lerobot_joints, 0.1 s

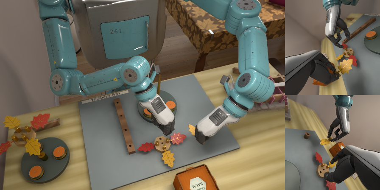R joints 62 7 -49 95 27 -90 31, 559 11 105, 0 0 -100, 91 41 0, 20, tips 15 22 125, 15 71 126, 6 44 74. L joints 99 25 -96 56 121 -58 -55, 641 121 116, 4 2 -100, -24 97 1, 1, tips 15 -35 124, 16 -56 126, 7 -45 63. Torso joints 247. Base. Camera 874 -144 715, -60 17 -78, 29 96 -1
{"right_j1.pos": 62.2, "right_j2.pos": 7.1, "right_j3.pos": -49.0, "right_j4.pos": 95.3, "right_j5.pos": 27.0, "right_j6.pos": -89.8, "right_j7.pos": 31.4, "right_grip.pos": 21, "right_thumb_x.pos": 15.3, "right_thumb_y.pos": 22.3, "right_thumb_z.pos": 124.5, "right_index_x.pos": 15.4, "right_index_y.pos": 71.5, "right_index_z.pos": 126.1, "right_middle_x.pos": 6.1, "right_middle_y.pos": 43.6, "right_middle_z.pos": 74.0, "left_j1.pos": 99.5, "left_j2.pos": 24.7, "left_j3.pos": -95.9, "left_j4.pos": 55.8, "left_j5.pos": 120.5, "left_j6.pos": -58.4, "left_j7.pos": -55.1, "left_grip.pos": 1, "left_thumb_x.pos": 15.3, "left_thumb_y.pos": -34.6, "left_thumb_z.pos": 124.5, "left_index_x.pos": 16.0, "left_index_y.pos": -56.5, "left_index_z.pos": 125.6, "left_middle_x.pos": 6.7, "left_middle_y.pos": -44.6, "left_middle_z.pos": 63.3, "t1.pos": 246.9, "forward.pos": 0.0, "left.pos": 0.0, "turn_left.pos": 0.0}

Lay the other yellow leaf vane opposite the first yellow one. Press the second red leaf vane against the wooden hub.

{"right_j1.pos": 67.0, "right_j2.pos": 12.9, "right_j3.pos": -47.4, "right_j4.pos": 102.2, "right_j5.pos": 35.8, "right_j6.pos": -94.7, "right_j7.pos": 31.7, "right_grip.pos": 21, "right_thumb_x.pos": 15.4, "right_thumb_y.pos": 21.7, "right_thumb_z.pos": 124.5, "right_index_x.pos": 15.4, "right_index_y.pos": 71.5, "right_index_z.pos": 125.1, "right_middle_x.pos": 5.7, "right_middle_y.pos": 43.1, "right_middle_z.pos": 73.8, "left_j1.pos": 98.4, "left_j2.pos": 15.9, "left_j3.pos": -93.6, "left_j4.pos": 46.2, "left_j5.pos": 125.0, "left_j6.pos": -68.1, "left_j7.pos": -66.7, "left_grip.pos": 0, "left_thumb_x.pos": 16.1, "left_thumb_y.pos": -44.5, "left_thumb_z.pos": 121.7, "left_index_x.pos": 17.6, "left_index_y.pos": -46.5, "left_index_z.pos": 122.3, "left_middle_x.pos": 6.6, "left_middle_y.pos": -44.7, "left_middle_z.pos": 63.2, "t1.pos": 247.3, "forward.pos": 0.0, "left.pos": -0.3, "turn_left.pos": 0.0}
